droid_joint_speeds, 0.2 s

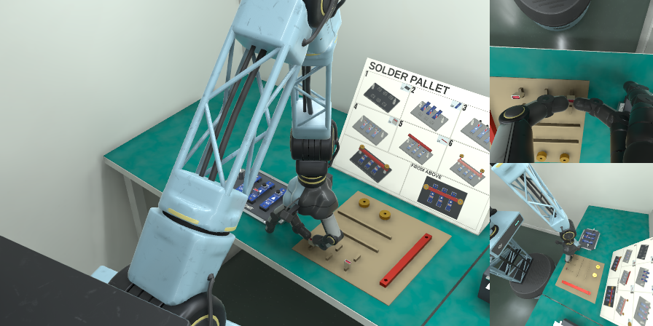R joints 9 38 13 123 -23 21 -54, 594 27 27, 0 0 -100, 23 97 0, 7, tips 0 -17 158, 30 100 173, 0 13 160, -30 109 170. Torso joints 496. Camera -319 -404 1022, 67 43 -61, 50 -86 -6

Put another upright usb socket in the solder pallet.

[0.02, -0.18, 0.13, -0.03, 0.09, 0.22, -0.01, 1.00, 0.000, 0.000, 0.000, 0.000, 0.000, 0.000, 0.000, 0.000, 0.000, 0.000, 0.006, -0.006, 0.000]
